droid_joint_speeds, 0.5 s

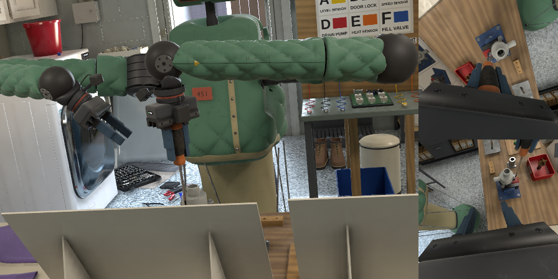R joints 118 72 -111 133 -53 51 139, 552 -191 243, 0 71 -71, 100 0 0, 55. L joints 97 28 -84 109 98 -96 -52, 683 -24 227, 0 0 -100, -73 69 0, 29. Torso joints 629. Camera 1869 260 584, -95 -17 -27, -14 98 -12

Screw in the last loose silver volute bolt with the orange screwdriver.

[0.00, 0.00, 0.00, 0.00, -0.01, -0.01, 0.00, 0.50, 0.07, -0.06, -0.07, 0.06, 0.05, 0.07, 2.07, 1.00, 0.004]
